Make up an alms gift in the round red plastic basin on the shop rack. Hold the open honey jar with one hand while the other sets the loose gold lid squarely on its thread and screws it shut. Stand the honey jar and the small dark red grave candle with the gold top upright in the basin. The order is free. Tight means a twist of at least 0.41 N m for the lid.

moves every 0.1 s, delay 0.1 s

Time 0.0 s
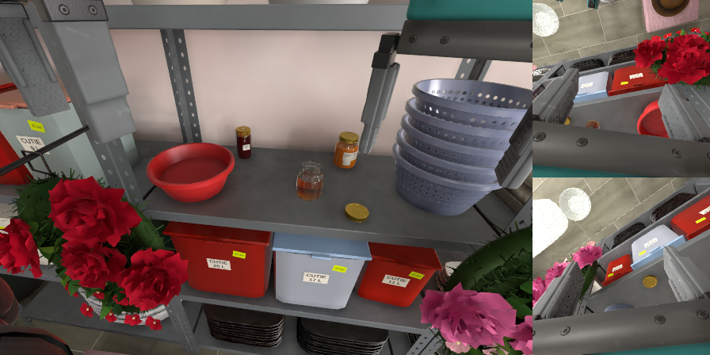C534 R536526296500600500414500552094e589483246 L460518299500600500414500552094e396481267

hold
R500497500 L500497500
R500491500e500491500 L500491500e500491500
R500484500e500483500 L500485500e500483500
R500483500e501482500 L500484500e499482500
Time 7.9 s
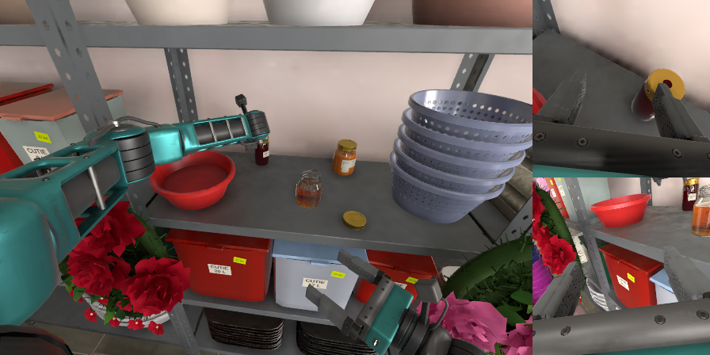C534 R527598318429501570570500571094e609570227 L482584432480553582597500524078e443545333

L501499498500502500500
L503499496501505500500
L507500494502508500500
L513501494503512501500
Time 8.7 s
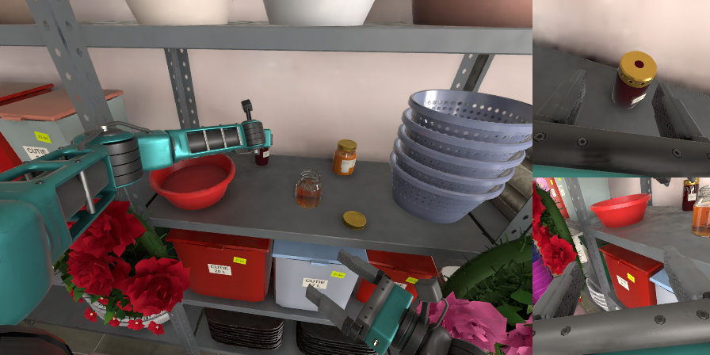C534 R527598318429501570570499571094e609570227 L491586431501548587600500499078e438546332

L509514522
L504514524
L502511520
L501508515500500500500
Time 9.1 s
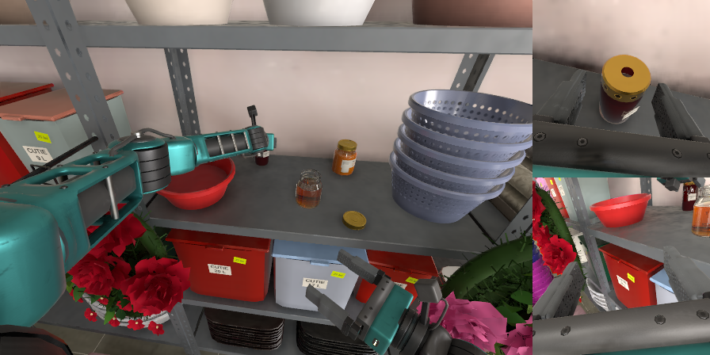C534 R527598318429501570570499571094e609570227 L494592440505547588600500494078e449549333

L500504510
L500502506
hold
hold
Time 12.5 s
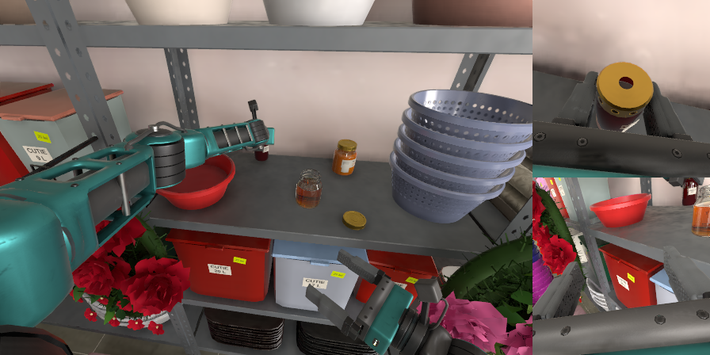C534 R527598318429501570570499571094e609570227 L495589444505547588600500494054e456545334

Le502490502
Le503489502
Le504489502
hold
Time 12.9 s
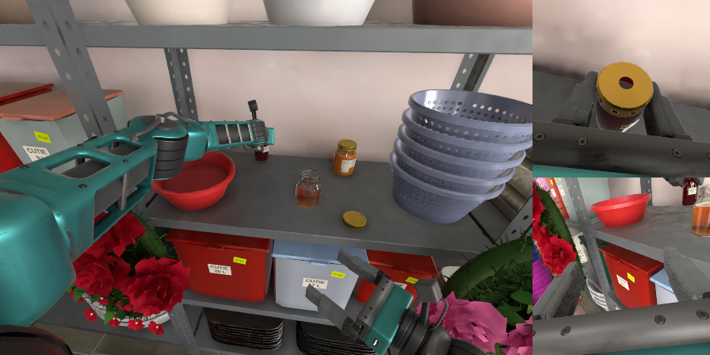C534 R527598318429501570570500572094e609570227 L495589444505547588600500494054e456542334

Le503494501
hold
hold
hold
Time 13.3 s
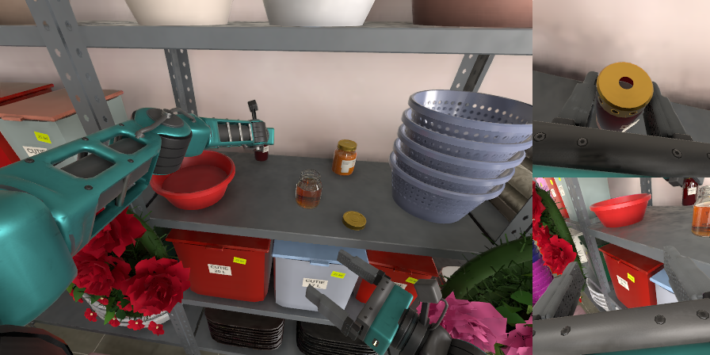C534 R527598318429501570570499571094e609570227 L495589444505547588600500494054e458540335

L497495499500498500500
L494488497500495500500
L488477493500491500500
L481470490500487500500
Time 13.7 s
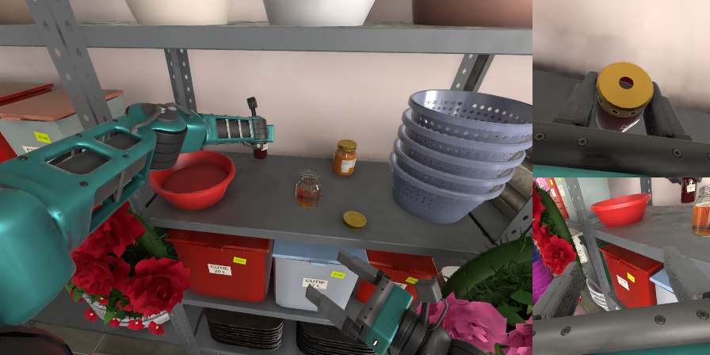C534 R527598318429501570570500571094e609570227 L493586443501547588600500499054e456538335

L475465487500483500500
L471466483500481500500
L465473478500480500500
L459482475500479500500
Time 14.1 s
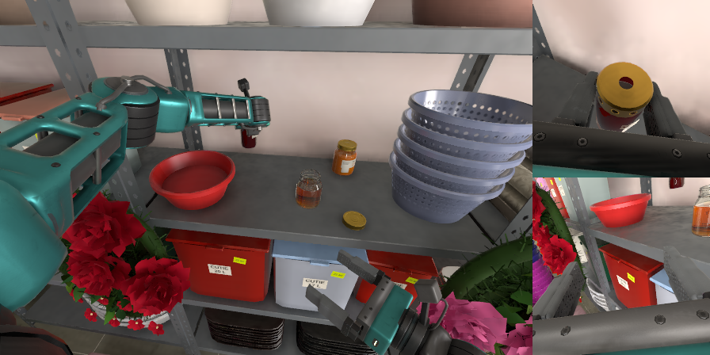C534 R527598318428501570570500572094e609570227 L482572436478547585597500525054e448529335

L455491473500479500500e477490496
L454497470500479500500e478492496
L452499469500479500500e477495495
L452500469500479500500e477497494
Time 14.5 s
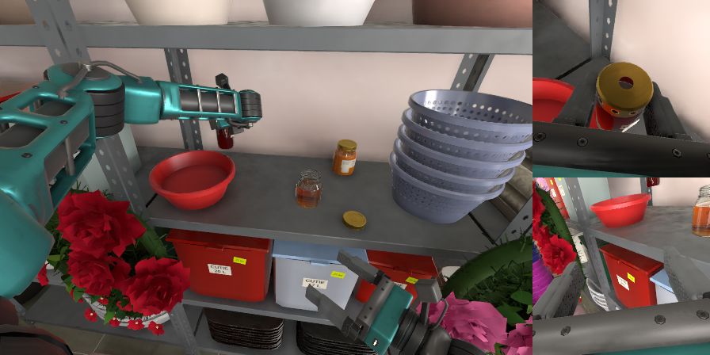C534 R527598318428501570570499572094e609570227 L460568422451547573583499556054e435524333

L451501469499479501500e477499493
L452500470499480501500e477499492
L457500472500482500500e480500493
L463500476500484500500
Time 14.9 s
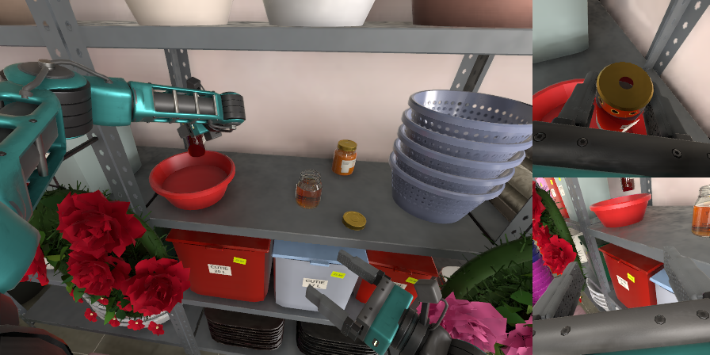C534 R527598318428501570570499572094e609570227 L440568409432547556564500577054e425523330

L474500483500488500500
L484500490500493500500
L493500495500497500500
hold
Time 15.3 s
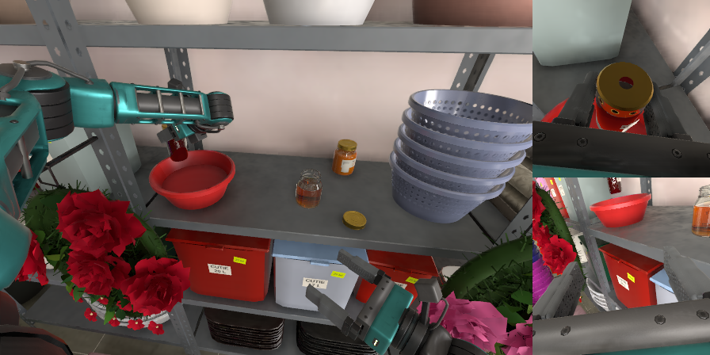C534 R527598318429501570570499571094e610570227 L432568404426547548554500584054e422523328

hold
hold
L500507500
L500515500
L500524500
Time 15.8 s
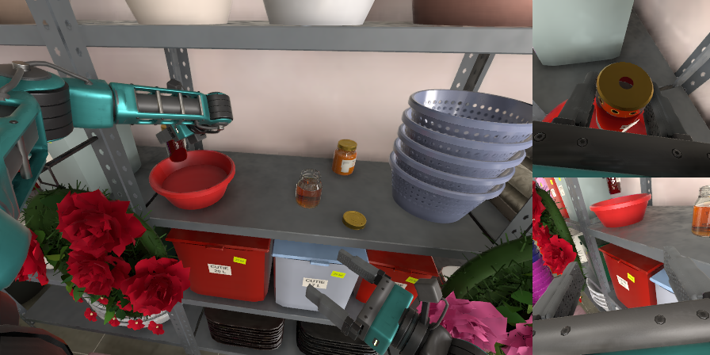C534 R527598318429501570570499571094e609570227 L432569404426547547554500584054e422524328

L500528500
L500525500
L500519500
L500513499
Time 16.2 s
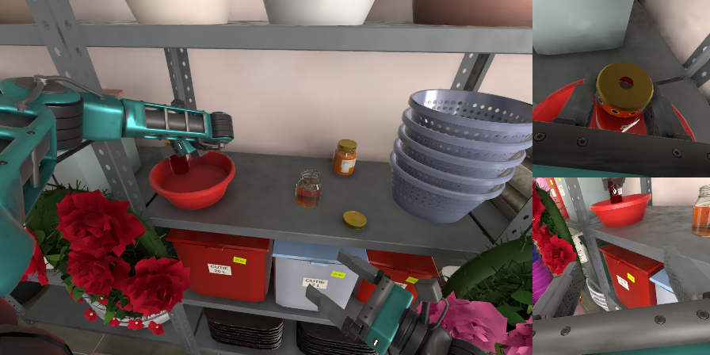C534 R527598318429501570570499571094e609570227 L432581404426547547554500584054e424529330

L500507499500499500525
L500503500
hold
hold
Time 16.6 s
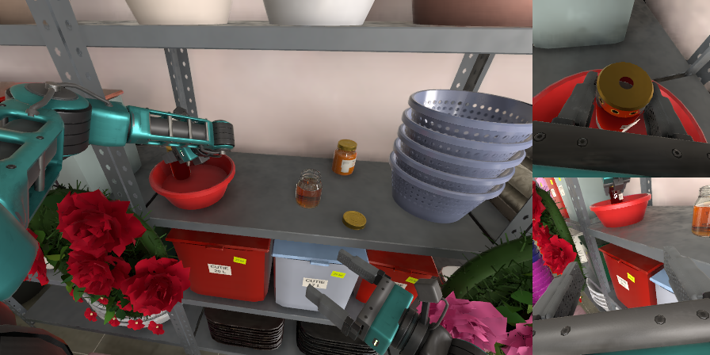C534 R527598318429501570570499571094e609570227 L432584404425547547553500585063e425530330

hold
hold
hold
hold
L503497498
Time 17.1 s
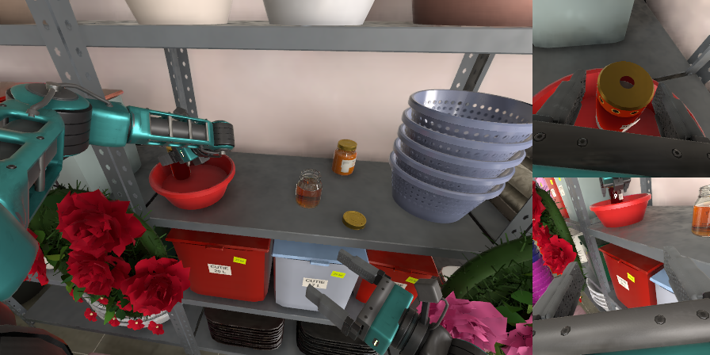C534 R527598318429501570570499571094e609570227 L432584404425547547553500585079e425530330

L508493495
L515487490499501500500
L523484486498503500500
L531485481496507498500e501487500
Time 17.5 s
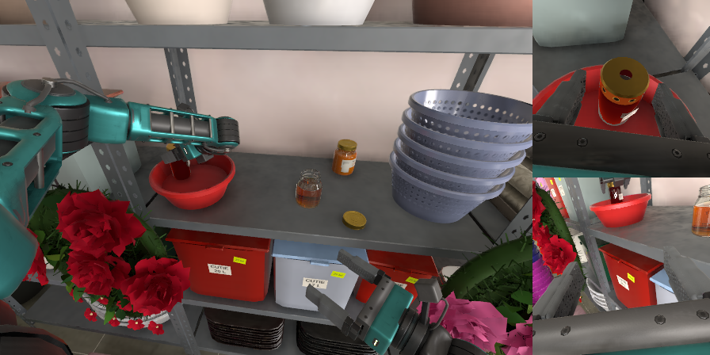C534 R527598318429501570570499571094e609570227 L438579400426548548555501584079e425528330

L539490477493512497500e499488499
L544498474489518496500e496494498
L548506471486524495500e494495497
L551509470486527494500
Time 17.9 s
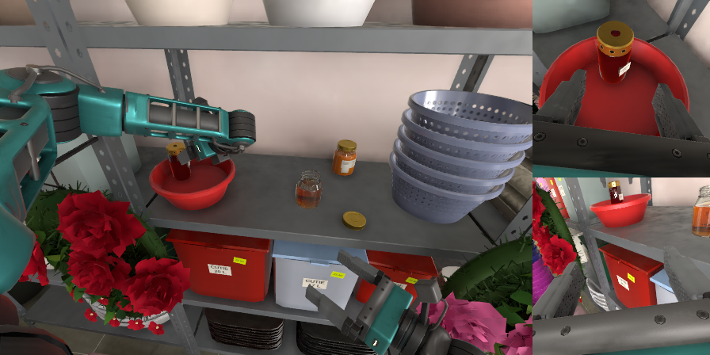C534 R527598318428501570570499572094e609570227 L457578389444560557575508565079e423524329

L553509471487529495515
L554509475489531495500
L556510481491532495500
L559510489492532495500e511499504
